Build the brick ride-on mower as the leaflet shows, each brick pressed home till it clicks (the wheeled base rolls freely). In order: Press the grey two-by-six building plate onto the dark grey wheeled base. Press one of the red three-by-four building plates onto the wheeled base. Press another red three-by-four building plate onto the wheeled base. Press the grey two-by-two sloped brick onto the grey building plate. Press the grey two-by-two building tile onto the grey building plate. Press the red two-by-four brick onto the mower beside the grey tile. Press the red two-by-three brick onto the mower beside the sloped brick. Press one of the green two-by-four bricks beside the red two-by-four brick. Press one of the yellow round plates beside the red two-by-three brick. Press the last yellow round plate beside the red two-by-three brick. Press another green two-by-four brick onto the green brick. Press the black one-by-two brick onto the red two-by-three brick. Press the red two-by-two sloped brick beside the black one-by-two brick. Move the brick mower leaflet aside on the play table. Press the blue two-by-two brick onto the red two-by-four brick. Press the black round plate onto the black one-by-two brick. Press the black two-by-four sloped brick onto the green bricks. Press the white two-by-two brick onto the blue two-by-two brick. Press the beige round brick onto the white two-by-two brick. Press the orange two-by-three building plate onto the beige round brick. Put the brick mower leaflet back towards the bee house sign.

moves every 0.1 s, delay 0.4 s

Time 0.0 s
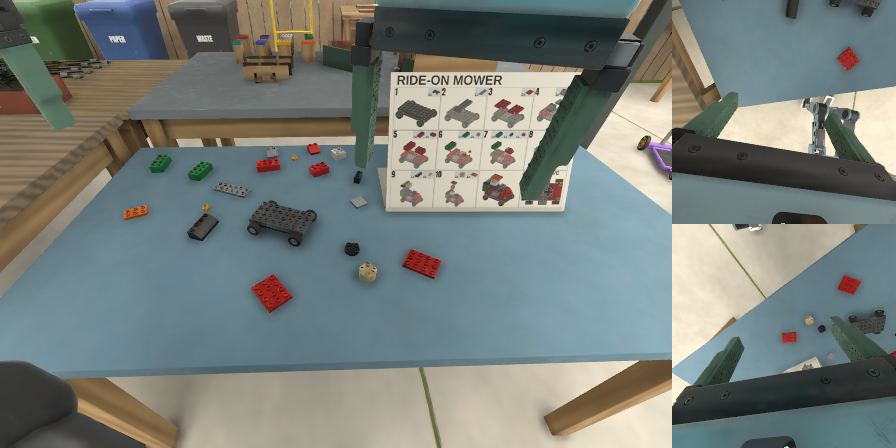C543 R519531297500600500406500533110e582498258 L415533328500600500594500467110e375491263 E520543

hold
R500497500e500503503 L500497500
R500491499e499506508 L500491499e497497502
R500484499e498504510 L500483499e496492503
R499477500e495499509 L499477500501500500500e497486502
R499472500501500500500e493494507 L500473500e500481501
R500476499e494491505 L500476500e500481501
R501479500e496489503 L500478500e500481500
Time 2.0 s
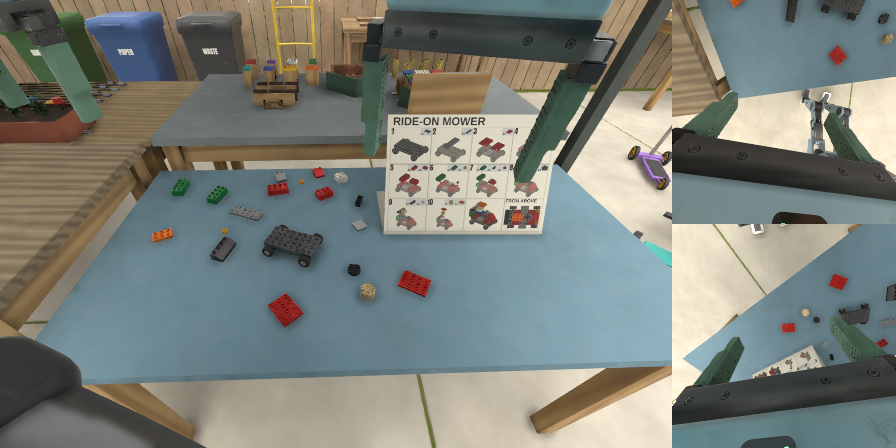C543 R521532304500600500406500533110e581511268 L418533334500600500594500467110e377495271 E520543

L498500500
L496501499500499499500
L495501498
L493501497500499499500e495502494
L491501497500499499500e494502493
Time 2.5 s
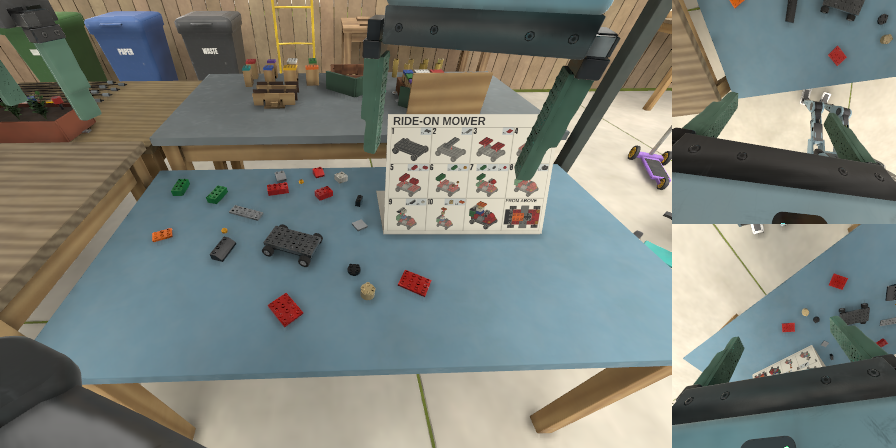C543 R521531304500600500406500533110e581511268 L417533334500600500594500467110e376495271 E520543

L490502496500499498500e492505492
L489504496500499497500e491507491
L488505495500499497500e490508491
L487505494500498497500e489509490
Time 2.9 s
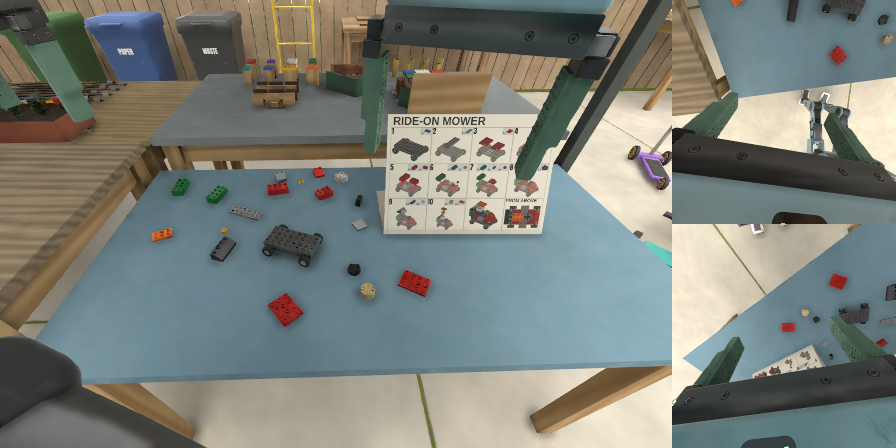C543 R521531304500600500406500533110e581511268 L414534333502600500595498469110e374497269 E520543

L487507494500498497500e489511490
L487509494500499497500e489513491
L488510494500500496500e488515491
L489510494500500495500e488515491
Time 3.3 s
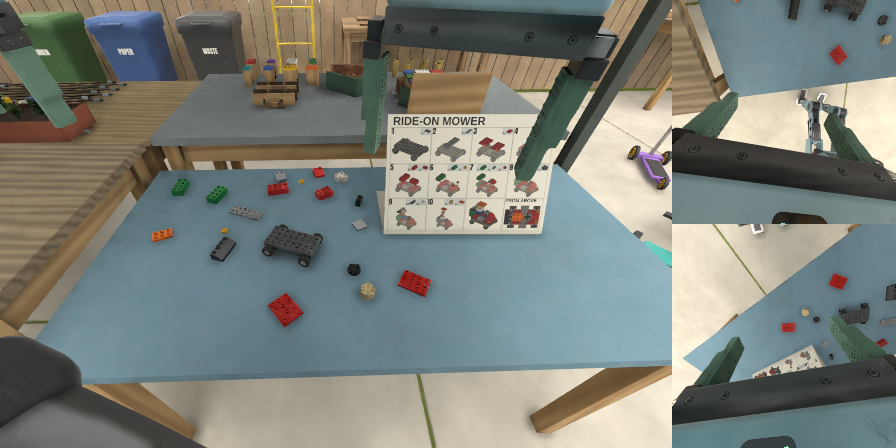C543 R521532304500600500406500533110e581511268 L409536331506600500595494471110e370501265 E520543

L490512493499500495500e489517492
L492514493499501495500e489519493
L495515494499502494500e490519494
L498516495499503494500e490521496
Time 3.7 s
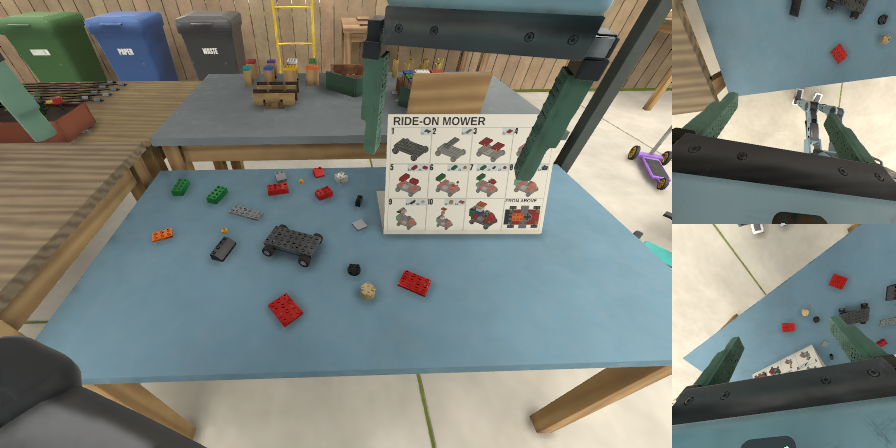C543 R521532304500600500406500533110e581511268 L405540329512599500595489471110e365507261 E520543

L501517495499503494500e491523498
L504517496500504494500e492524499
L507517496500506494500e494524502
L510517497499507494500e495524504
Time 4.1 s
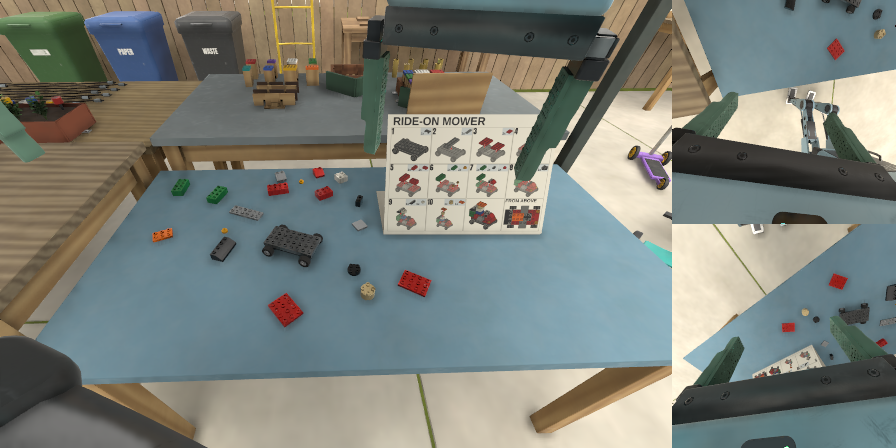C543 R521532304500600500406500533110e581511268 L402546326520598499593480470110e360516259 E520543

L513516498499507494500e497523507
L517515499500508494500e498522508
L520514499501510495500e500522512
L522511499501510496500e502520515
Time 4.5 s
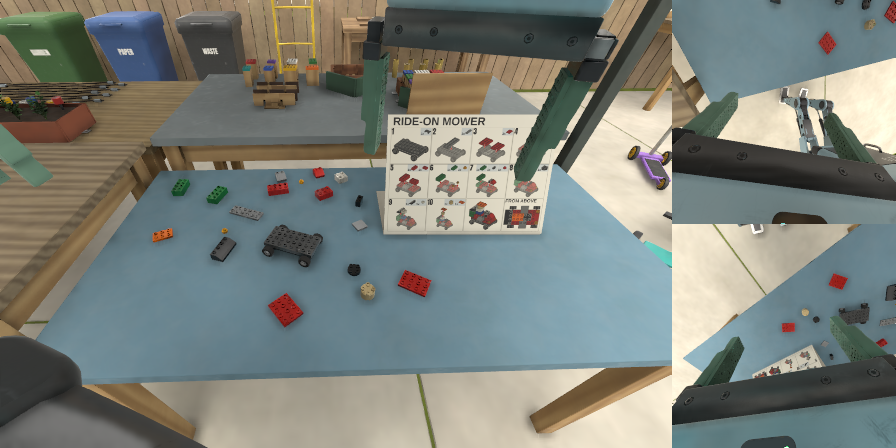C543 R521532304500600500406500533110e581511268 L404554324529596496588472463110e357526260 E520543

L524510499501511496500e504516517
L526508499501512497500e505514517
L526506498502512497500e505511518
L527505498502512498500e507510519
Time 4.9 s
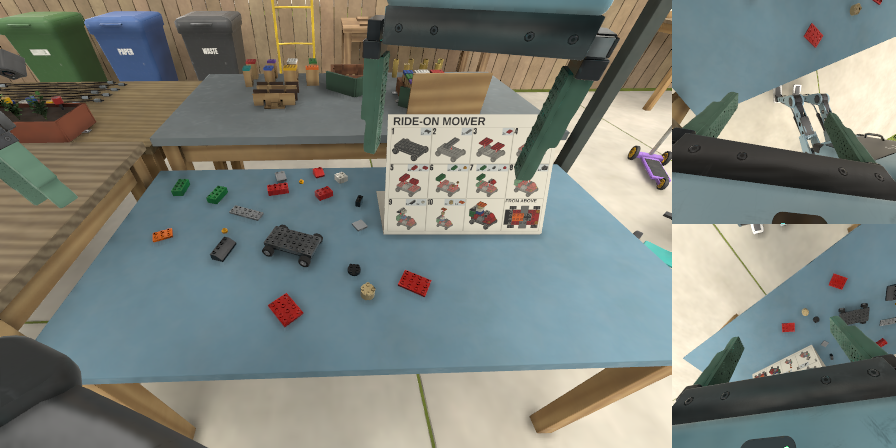C543 R521532304500600500406500533110e581512268 L412560324536593493580465452110e357536265 E520543

L527503498502512499500e509508520
Re501499499 L527502497503513500500e510503520
Re501500499 L525500497504513501500e510499519
Re500500499 L524498496504513502500e511496519
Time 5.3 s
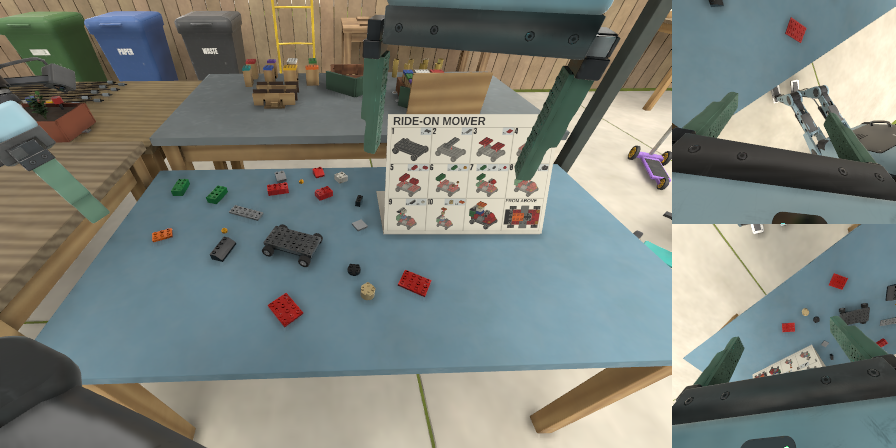C543 R521531304500600500406500533110e580511268 L423563323539591488569463437110e360541272 E520543

L523497495504512503500e511495519
Re499499500 L521497495504512503500e511491517
L519497495504511503500e512489514
L517496496505510504500e511488513
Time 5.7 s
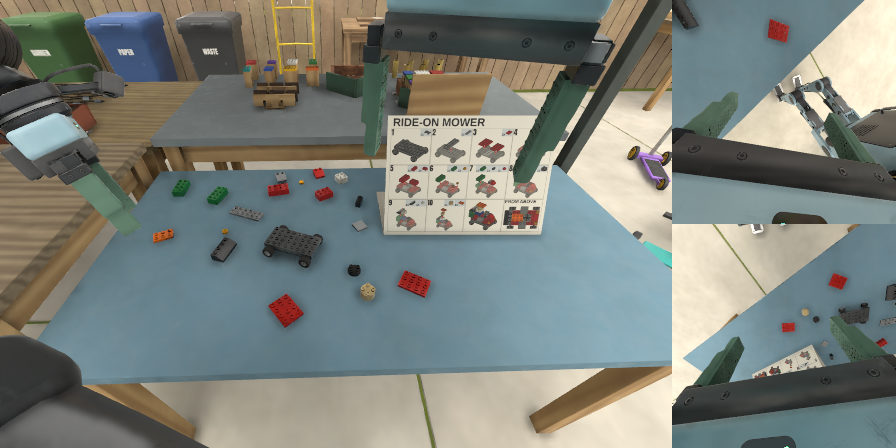C543 R521532304500600500406500533110e581511268 L435564322535592485555466424110e364541281 E520543

L515496495505510505500e511487512
L512497495505509505500e511485510
L510497496504508505500e509485508
L509496496504508505500e509484507
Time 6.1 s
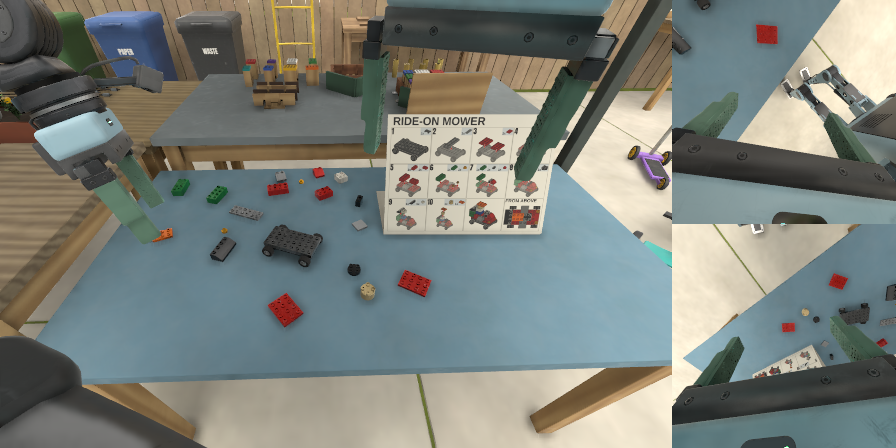C543 R521532304500600500406500533110e581511268 L444562320528595485543474413110e369537288 E520543

L507496497505507506500e508485506
L505496497505506506500e507485504
L504496497504506505500e507485503
L503497497503505504500e507486502
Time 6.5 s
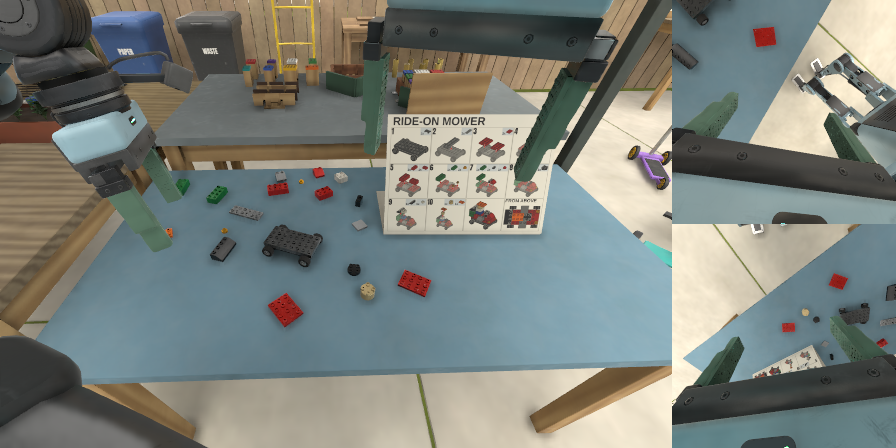C543 R521532304500600500406500533110e581511268 L449561318517598489531484406110e373530292 E520543

L502497498503504504500
L501497499503503504500e505487500
L500498499503503504500
L500498498502502503500
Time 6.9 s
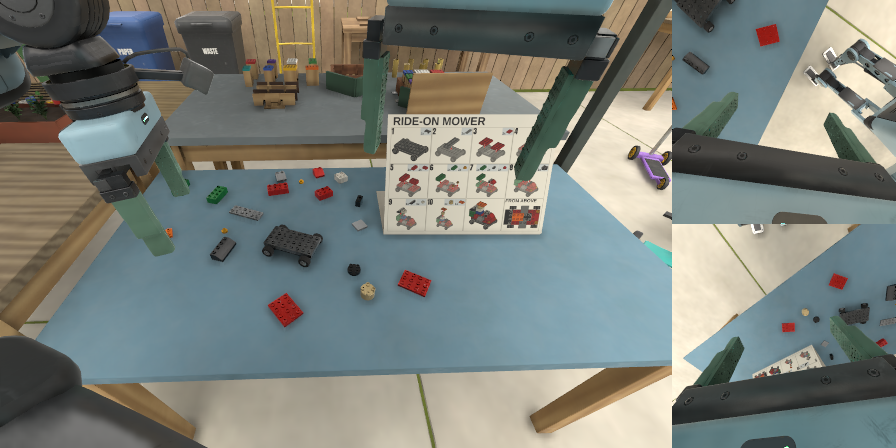C543 R521532304500600500406500533110e581511268 L451559316509599495523493403110e376524293 E520543

L500498499501502503500e503492500
L500498500501501502500
L500499500501501501500
L500500499501501501500
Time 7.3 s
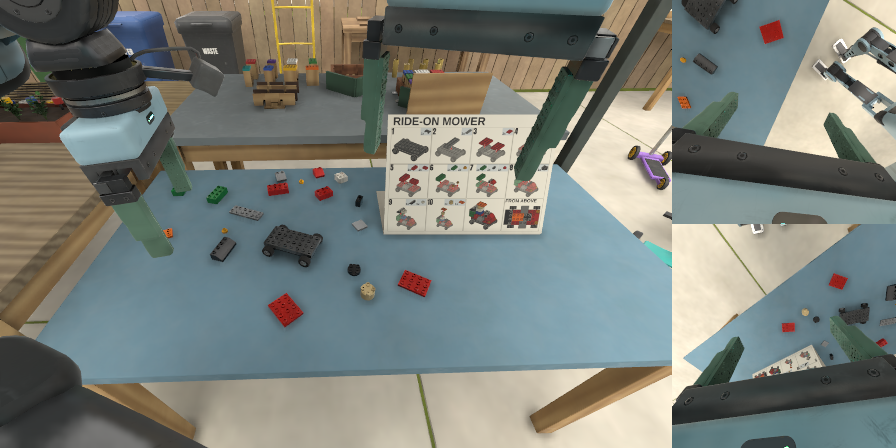C543 R521532304500600500406500533110e581511268 L451558316503600498520498402110e378520293 E520543

hold
hold
hold
B502502500
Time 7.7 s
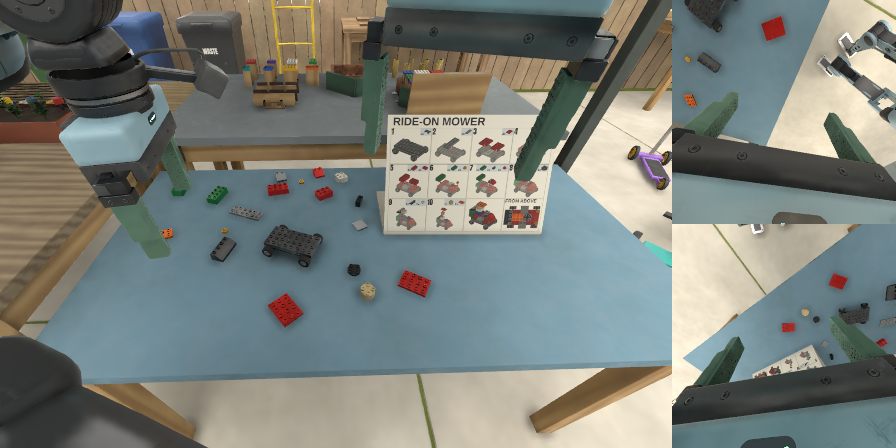C543 R521532304500600500406500533110e581511268 L451558316500600499518499402110e379518293 E520543

B506506500
B511510501
B517515502
L499501502 B522520502
B526524501
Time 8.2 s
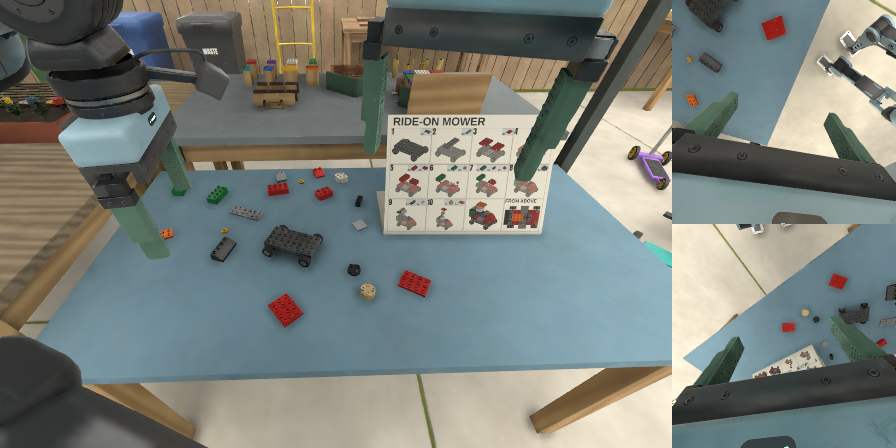C543 R521532304500600500406500533110e580511269 L451558316500600500518500402110e378518294 E520543

B529527502
B532530503
B535533503
B538535502
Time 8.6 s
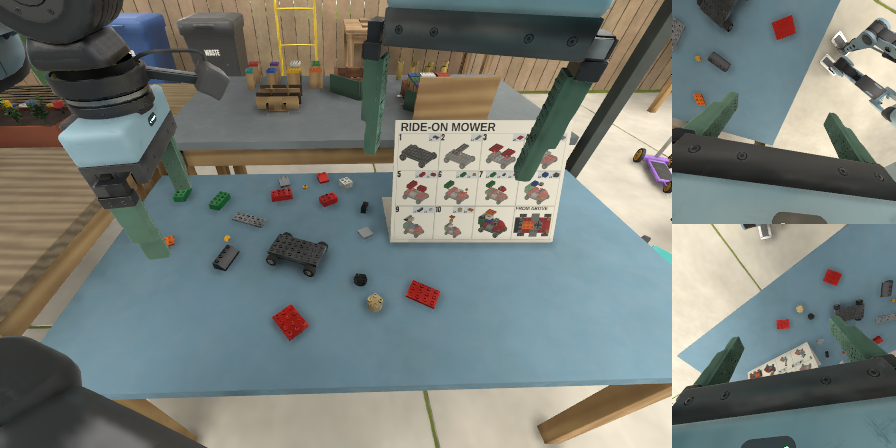C543 R521532304499600500406500533110e580511270 L451558316500600500518500402110e378518295 E520543

B540536502
B541537503
B541537503
B540537503
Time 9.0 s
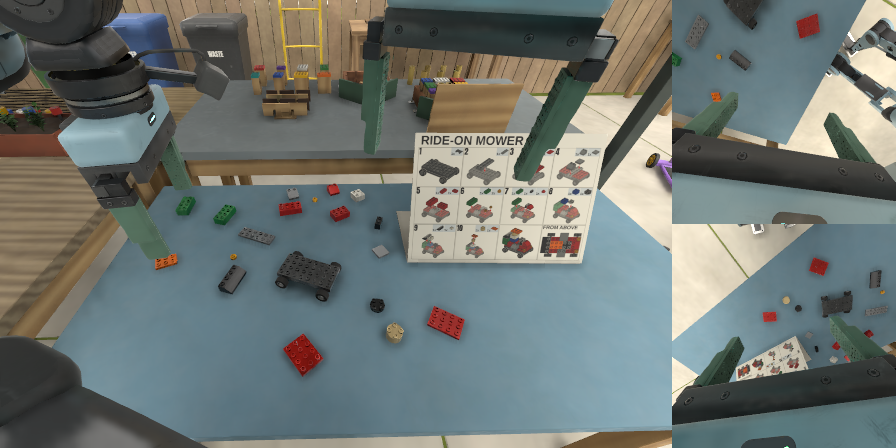C543 R521532304500600500406500533110e581511268 L451558316500600500518500402110e379518293 E520543

B539536503
B537535503
B535533503
B533530502
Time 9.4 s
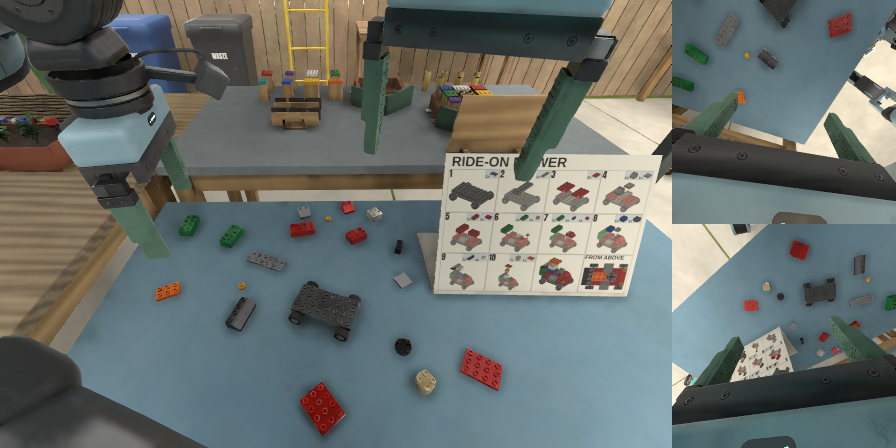C543 R521532304500600500406500533110e580511271 L451558316500600500518500402110e377518296 E520543

B529527502
B525523502
B521519502
B516515501
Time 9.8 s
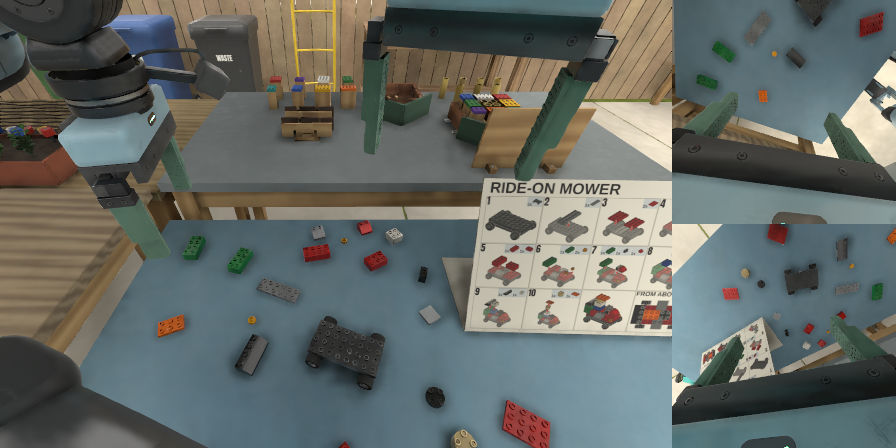C543 R521532304500600500406500533110e580511270 L451558316500600500518500402110e378518295 E520543

R501500499 B511510501
B506505500
hold
hold
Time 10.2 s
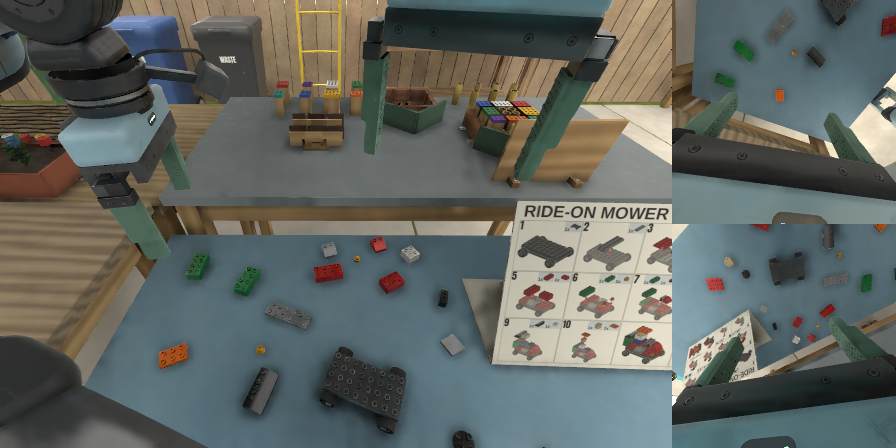C543 R521532304500600500406500533110e581511267 L451558316500600500518500402110e379518293 E520543

hold
hold
hold
hold
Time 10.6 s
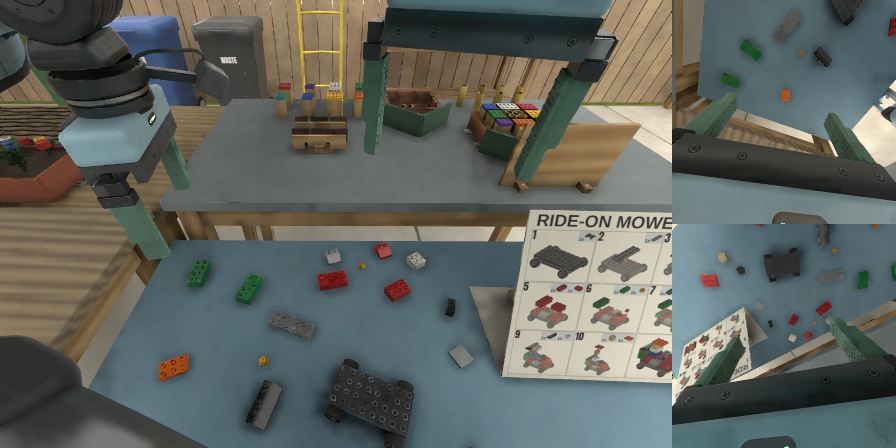C543 R521532304500600500406500533110e581511268 L451558316500600500518500402110e379518293 E520543

hold
L503508501500497500500
L506518502500492500500e503509507
L511533504500486500500e506513511
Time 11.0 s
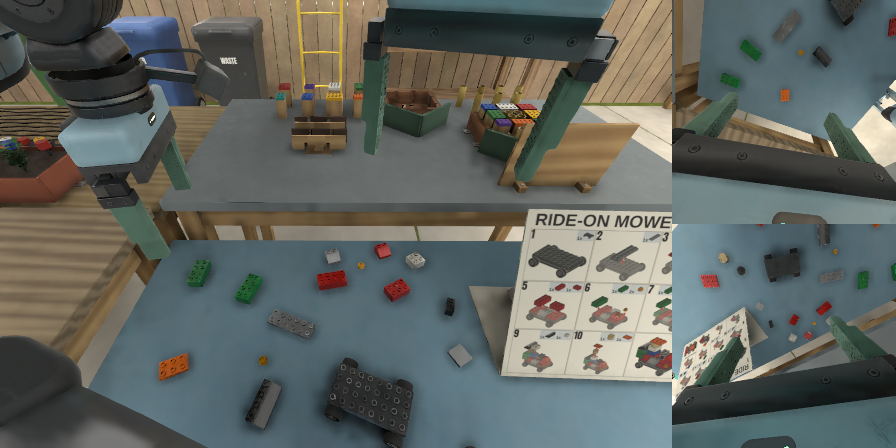C543 R521532304500600500406500533110e581511268 L451558316500600500518500402110e379518293 E520543

L516546506500480500500e510512514
L520554507500476500500e514512517
L521558507500475499500e517513518
L521560507500474499500e520513519
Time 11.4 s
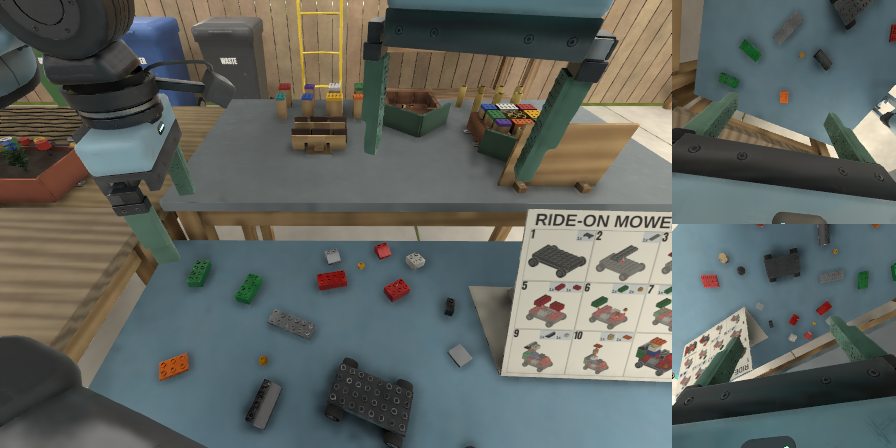C543 R521532304500600500406500533110e581511268 L453563316500600500526500403110e380521296 E520543

L521559508500474500500e524514521
L522559508500474500500e525516521
L521558508500474499500
L520556507501475499500
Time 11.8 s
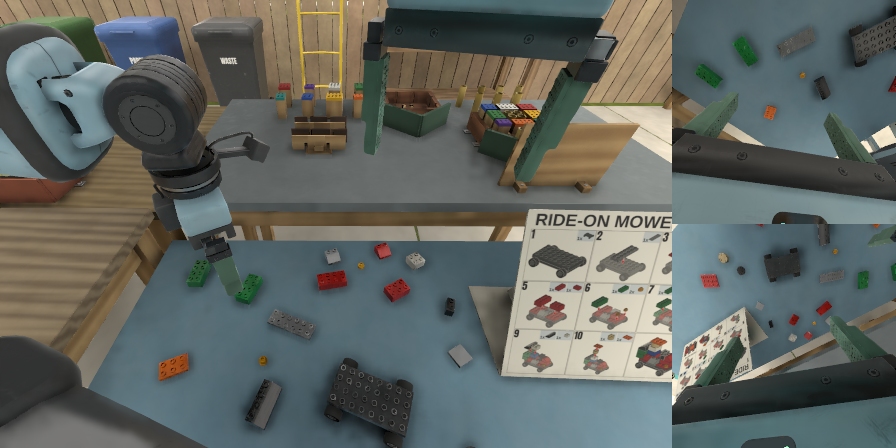C543 R521532304500600500406500533110e581511268 L462587319500600500558500418110e387526304 E520543

L518551507501478500500
L512539504500486500500
L505524502500494499500e509511504
L501511501e503503501
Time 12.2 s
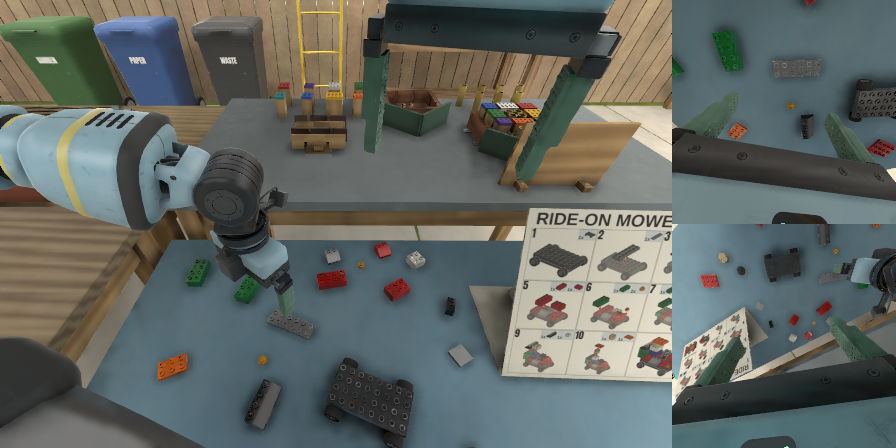C543 R521531304500600500406500533110e580510268 L470612322500600500585500447110e399534312 E520543

hold
L500501500500500500500
hold
L500501500
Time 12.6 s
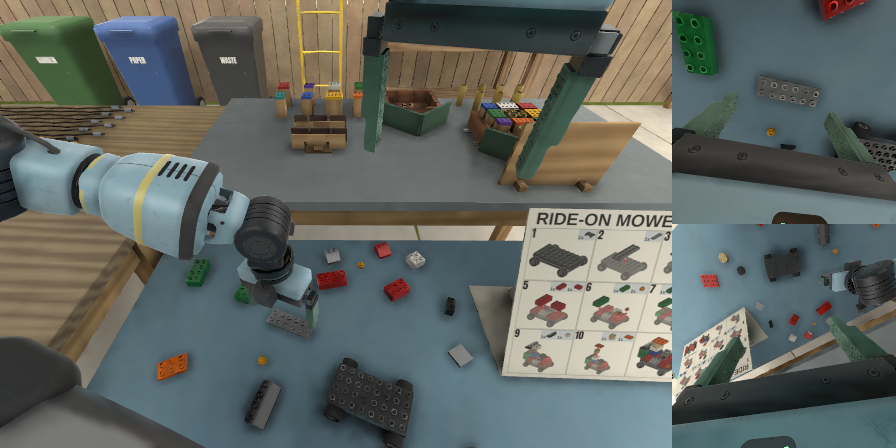C543 R521532304500600500406500533110e581511268 L475628324500600500593500463110e405541316 E520543

L502506501
L504512502
L504518502
L504521502
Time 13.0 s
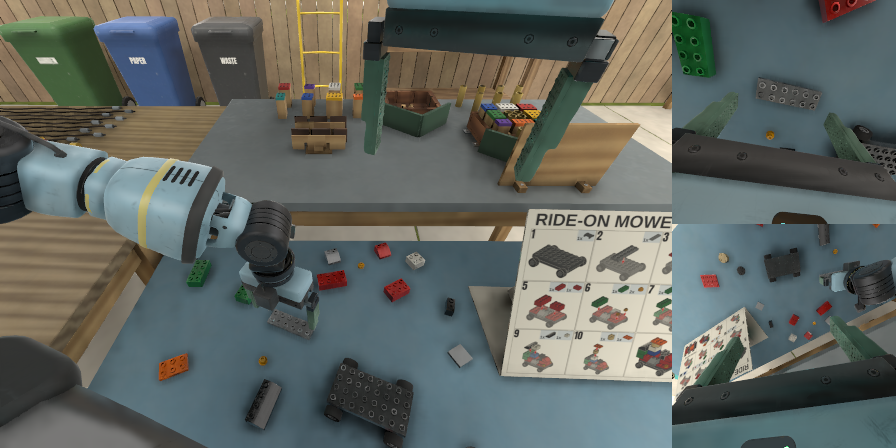C543 R521532304500600500406500533110e581511268 L475628324500600500593500463110e405541316 E520543

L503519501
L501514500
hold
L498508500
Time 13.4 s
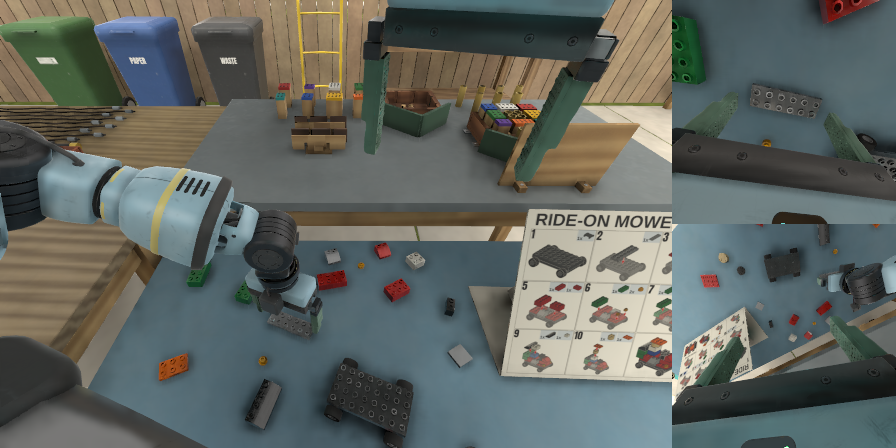C543 R521532304500600500406500533110e581511268 L477635325500600500593500463110e408545317 E520543

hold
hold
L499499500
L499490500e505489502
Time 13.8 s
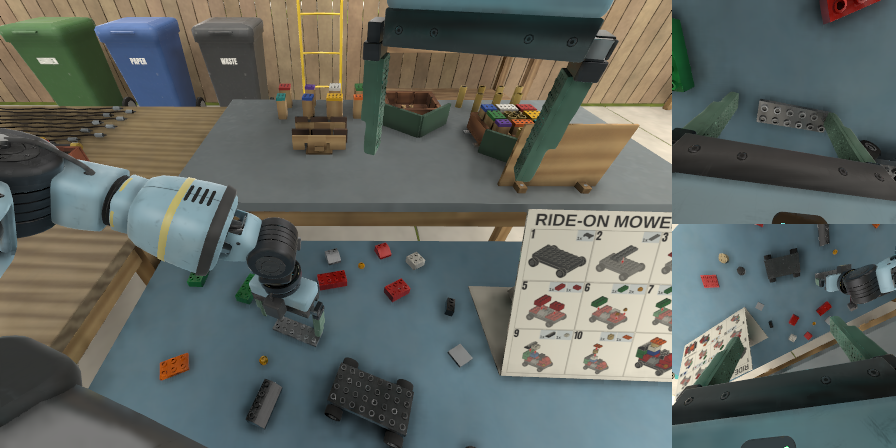C543 R521532304500600500406500533110e581511268 L477637325503600499593497462110e408546317 E520543

L500482500e503485501
L500480500e498490499
L500487500e498495499
hold
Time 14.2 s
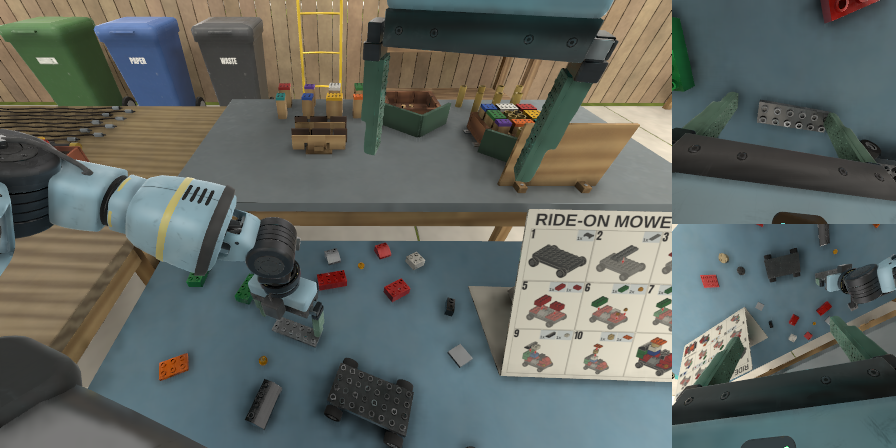C543 R521532304500600500406500533110e581511268 L477635325501600499593499463110e408545317 E520543

hold
hold
L505499494496499502495
L510497486491498504500
